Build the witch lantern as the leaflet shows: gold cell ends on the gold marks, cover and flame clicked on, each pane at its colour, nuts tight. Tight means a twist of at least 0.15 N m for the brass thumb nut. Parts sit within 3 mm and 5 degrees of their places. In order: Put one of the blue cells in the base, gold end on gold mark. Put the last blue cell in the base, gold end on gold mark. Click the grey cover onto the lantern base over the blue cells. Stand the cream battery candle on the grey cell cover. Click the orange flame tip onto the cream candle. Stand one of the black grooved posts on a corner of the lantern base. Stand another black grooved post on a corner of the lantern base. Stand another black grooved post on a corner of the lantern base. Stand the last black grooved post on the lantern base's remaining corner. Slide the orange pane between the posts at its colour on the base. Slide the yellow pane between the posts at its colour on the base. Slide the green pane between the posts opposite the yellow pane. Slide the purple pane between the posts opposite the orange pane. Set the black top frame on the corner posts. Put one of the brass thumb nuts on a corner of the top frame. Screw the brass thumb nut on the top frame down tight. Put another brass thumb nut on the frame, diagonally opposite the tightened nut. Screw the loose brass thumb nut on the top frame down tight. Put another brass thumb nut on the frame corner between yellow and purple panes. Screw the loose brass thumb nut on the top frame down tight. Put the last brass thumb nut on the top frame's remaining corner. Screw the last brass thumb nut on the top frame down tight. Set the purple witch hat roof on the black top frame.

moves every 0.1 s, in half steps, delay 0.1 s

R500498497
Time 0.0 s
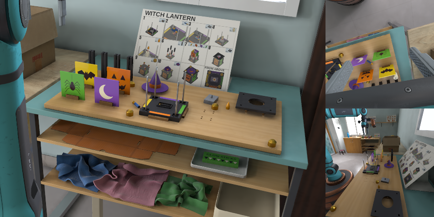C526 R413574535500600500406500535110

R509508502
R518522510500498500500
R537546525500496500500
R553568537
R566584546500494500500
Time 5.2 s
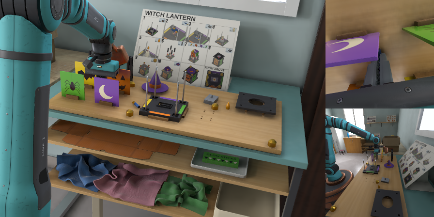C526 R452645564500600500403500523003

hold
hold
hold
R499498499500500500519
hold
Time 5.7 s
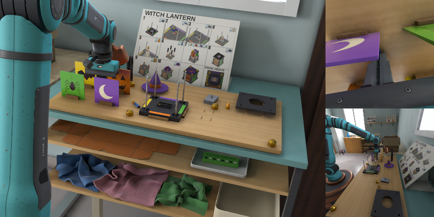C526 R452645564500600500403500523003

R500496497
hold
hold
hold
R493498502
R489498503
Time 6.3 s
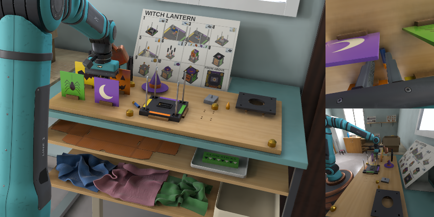C526 R452645564500600500403500523022

R487500505
R490504502
R494506500
R497508500
hold
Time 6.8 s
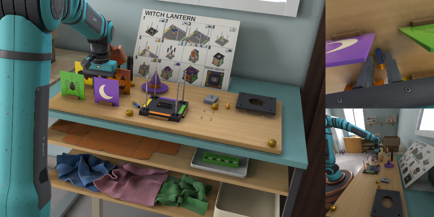C526 R450646565500600500403500523022

hold
hold
hold
R500498497500500500485
hold
hold
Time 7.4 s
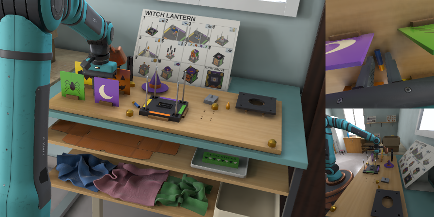C526 R450647565500600500403500523012

hold
hold
R501498499500500500497
R501498499500500500497
R501498499500500500497
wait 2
R503474497501502501500
R508448494501508501500
R529418486501524499500
R556402477501544499500
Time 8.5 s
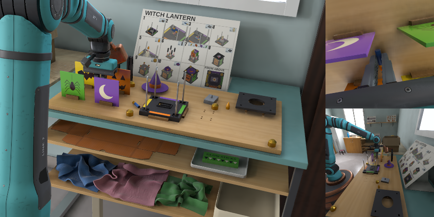C526 R451642565500600500403500525009

R585410466500570500500
R608428458500588500500
R624454450500602500500
R632472447500608500500
R638486446500612500500
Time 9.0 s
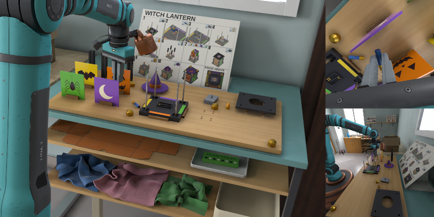C526 R469628558500600500429499571009

R638494446499612499500
R638506446499612499500
R633518448499608499500
R618538453499598499500
R597554461499580499500
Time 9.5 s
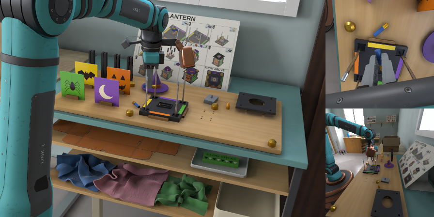C526 R497628548499600501499499600009

R565560473499554499500
R536554484499530499500
R515534492
R504518496
hold
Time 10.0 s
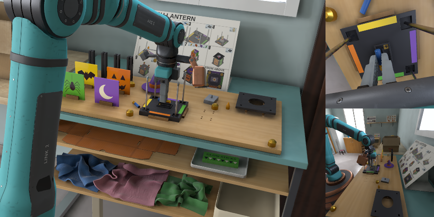C526 R508638544499600500529500596009

hold
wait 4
R497498500
hold
hold
hold
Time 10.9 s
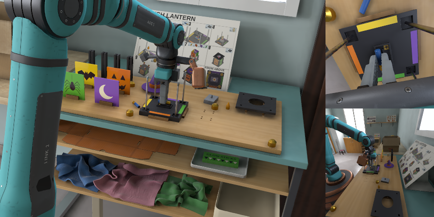C526 R507639544500600500529500596009

R499504501
R499510501
R499514501
R497514500
hold
hold
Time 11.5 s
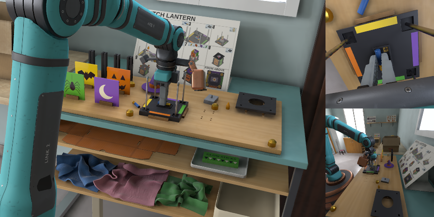C526 R507641544500600500529500596009

hold
R499500499
R500496497
hold
R500498497
R499500499
R499502499
hold
R499500499
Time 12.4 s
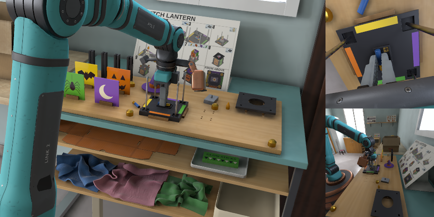C526 R507642544500600500529500596009

hold
hold
R499498499500500500506
hold
hold
hold
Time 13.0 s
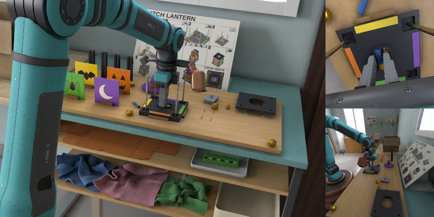C526 R507642544500600500529500596015

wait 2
R499478499
R494456500501504501500
R483428504501514501500
R465410509502530504500
R436418520505554507500
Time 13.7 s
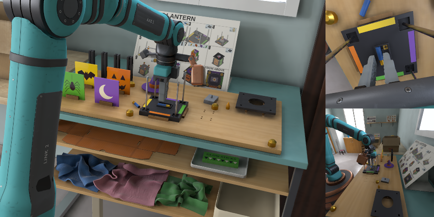C526 R506635545499600501533500594015

R411436530506576511500
R396478535511590512500
R394514536511590512504
R415548528510572509500
R440568519507550507500
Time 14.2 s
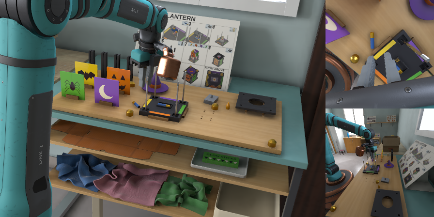C526 R489628551495600508576499565019

R468568509504528504500
R485554505
R494532500
hold
hold
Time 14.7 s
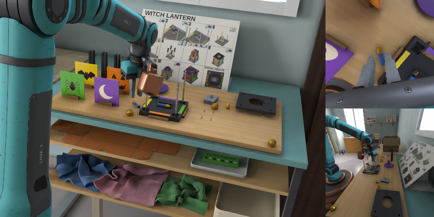C526 R483639553494599511586499551019

hold
hold
R500516497
R500532497
R500542497
R500538497
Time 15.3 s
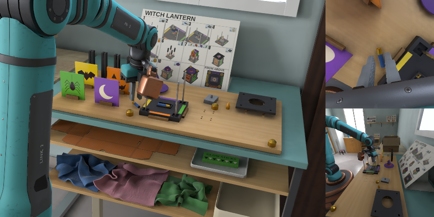C526 R483642553494599511586500551019

R500526497
hold
hold
hold
hold
R499498499500502500488
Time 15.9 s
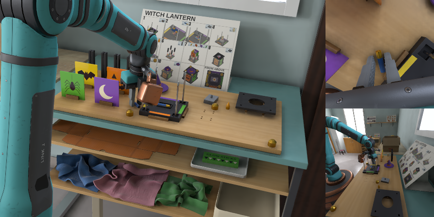C526 R483647552494599511586499551019

hold
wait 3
R500496500500500500497
R500496500500500500497
R500496500500500500497
R500498497
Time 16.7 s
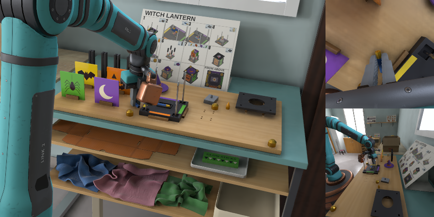C526 R483647552494599511587500550009

hold
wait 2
R499474499
R499448499
R500408500
R503382500500498500500
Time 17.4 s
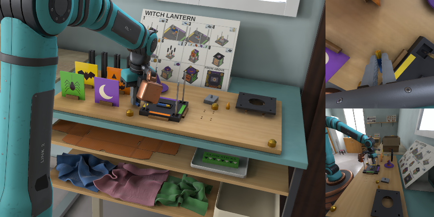C526 R483644552494599511587500550009

R509364505500494500500
R519360512500490500500
R541372526500482500500
R564390542500472500500
R589424556499462501500
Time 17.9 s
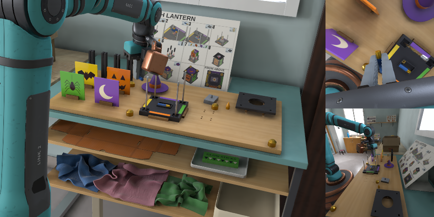C526 R486619554494599511584499554009

R607458567500454500500
R614494574500452500500
R616522575501450501500
R608550568501454501500
R598574562500458500500
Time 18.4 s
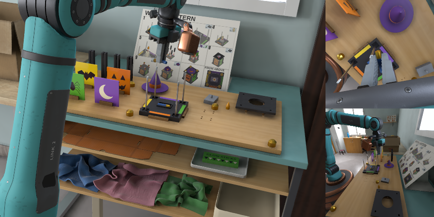C526 R506611567491599508565500576009

R577598549501466499500
R558616537501474499500
R537624522501484499500
R520618513
R509596505501496499500
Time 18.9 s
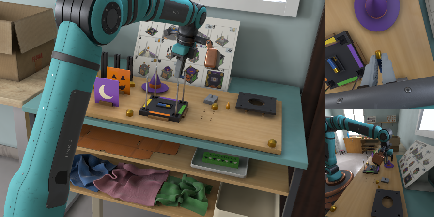C526 R521630577488599505545500589009

R504570501
R500538500
R499518499
hold
hold
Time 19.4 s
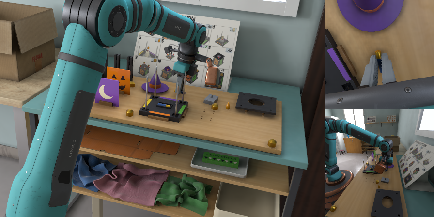C526 R523644578489599506543500590009

hold
R499502499
R499508499
R499510499
R499510499
hold
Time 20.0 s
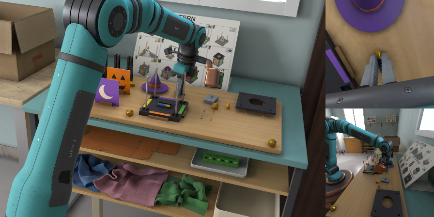C526 R523646578489599506543500590009

hold
hold
hold
R499498499500500500513
hold
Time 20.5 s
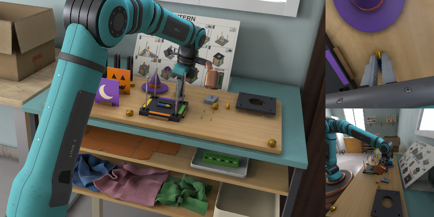C526 R523647578489599506543500590011

hold
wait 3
R499472499500496500500
R499450499499486499500
R500434497498454496500
R501436499498420493500
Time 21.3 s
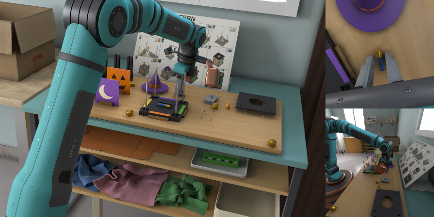C526 R523644578489599505541500591022

R501456499500392492500
R503478500501376490500
R503498500501370490500
R504508501504368490534
R504510501505374491500
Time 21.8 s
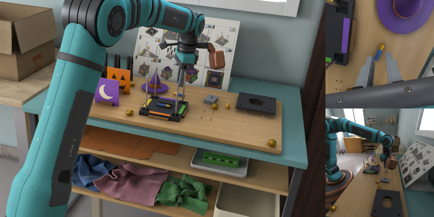C526 R523637578493600498473500596022

R503510500507384493500
R503508500505406494500
R500506500506430497500
R500504500504458498500
hold
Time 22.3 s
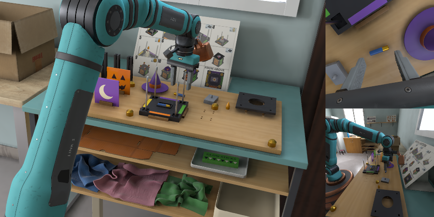C526 R524639579500600499414500551056

hold
hold
hold
R499514499
R499528499
R499538499
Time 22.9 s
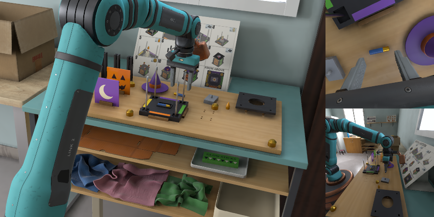C526 R524640579500600500410500543056

R499536499
R499524499
hold
hold
hold
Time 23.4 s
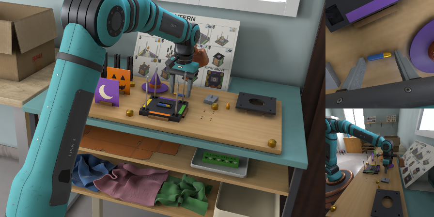C526 R524646579500600500410500544056

hold
R499496499499500499481
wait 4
R499498499500500500493
R499498499500500500504
hold
hold
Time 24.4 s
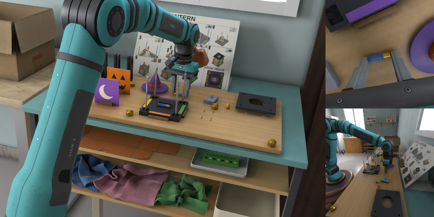C526 R524646579500600499410500544043

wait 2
R499476499
R496452496
R491418486501498499500
R486396474500496500500
R478386456500494500500
R470386441500492500500
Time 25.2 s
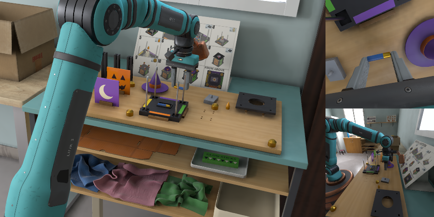C526 R523637577500600500410501543043

R461400421500488500500
R454414407500486500500
R450444398500486500500
R447480395500486500500
R454532410499488501500
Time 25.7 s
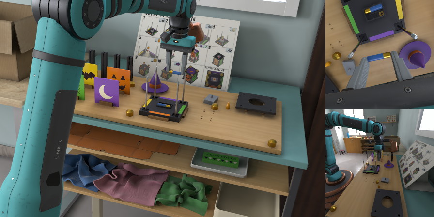C526 R516618562501600500407500536043

R467574432499490501500
R481600458
R489602476
R494584489
R497560494
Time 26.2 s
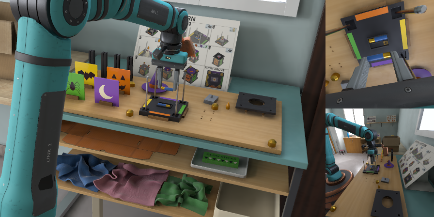C526 R510631549500600500405500530043

R497534497
R499516499
hold
hold
hold
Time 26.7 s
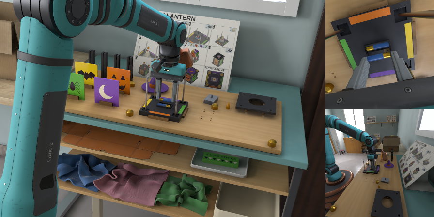C526 R510639549500600500405500530043

hold
R499504499
R499510499
R499514499
R499514499
hold
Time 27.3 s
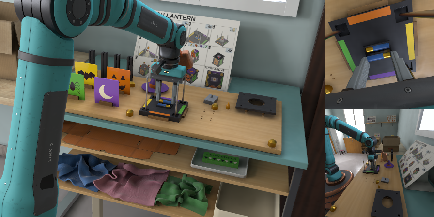C526 R510641549500600500405500530043

hold
hold
hold
R499498499500500500510
R499498499500500500509
hold
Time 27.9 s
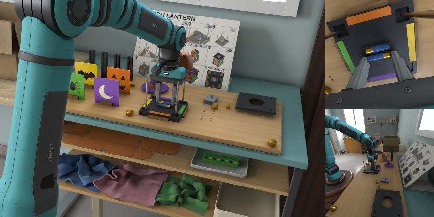C526 R510642549500600500405500530053

hold
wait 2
R499476499
R499450499
R499412499
R501386499
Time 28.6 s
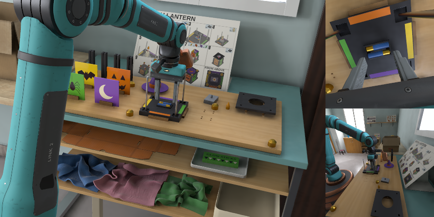C526 R510638549500600500405500530052

R506368503
R514366505
R541386518500504500500
R567418531500508500500
R591470542500510500500
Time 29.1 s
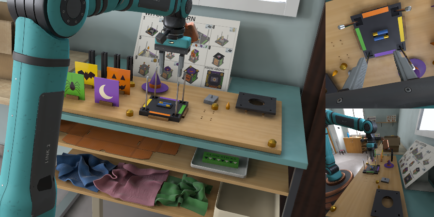C526 R513614550500600500405500531052

R603518547500512500500
R607556548500512500500
R603576547500512500500
R601584546501512499500
R597584545501512499500
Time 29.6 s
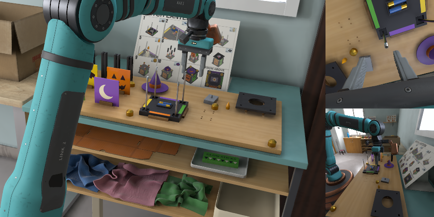C526 R534620560499600500408499538052

R593580541500510497500
R583572537500510497500
R564556528
R546540520501506499500
R526522510
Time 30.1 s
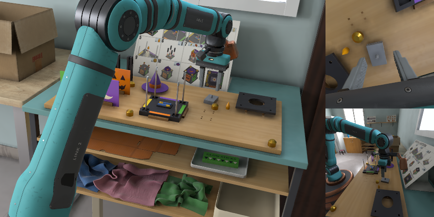C526 R551635568500600500410500544052

hold
hold
hold
hold
R499510501
R497524503
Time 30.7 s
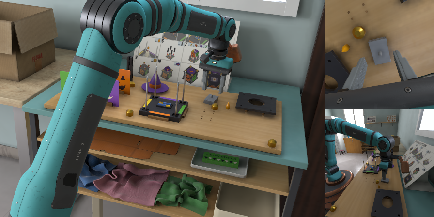C526 R553637569500600500411500546052

R497538503
R497544500
R499538499
R499530499
R499516499
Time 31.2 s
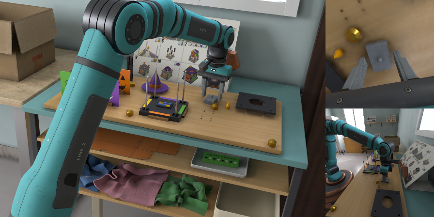C526 R553645569500600500411500546052

hold
hold
hold
R497498500500500500460
R497498500500500500460
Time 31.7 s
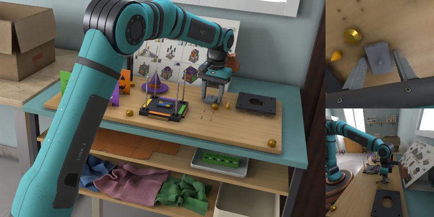C526 R553646569500600500411500546050

R497498500500500500461
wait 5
R497474497
R496448496500502500500
R487410494500510500500
R477384487500518500500
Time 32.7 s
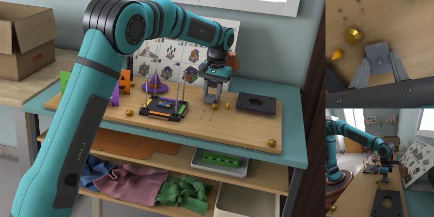C526 R553644569500600500411500546038

R461370481500532500500
R445370472500546500500
R427382461500564500500
R411396452500578500500
R398412446500590500500
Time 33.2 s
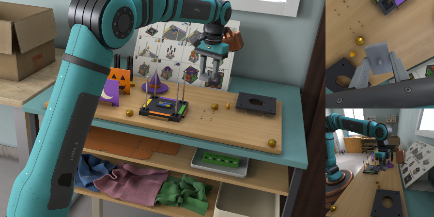C526 R545621565500600500425500566038

R388428442500598500500
R381448438500604500500
R378472435500608500500
R385512439500602500500
R398554446499590501500
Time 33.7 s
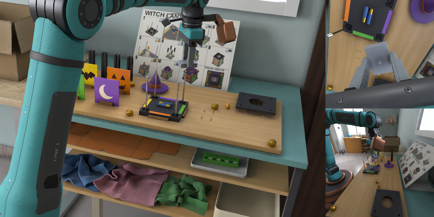C526 R524607554501600501483499598038

R426594460499566501500
R452618473499542501500
R475624486499522501500
R488618492
R496594496
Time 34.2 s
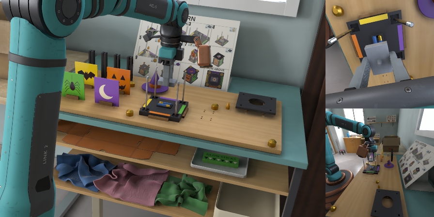C526 R509625546500600500528500596038

R499570499
R499540499
hold
hold
hold
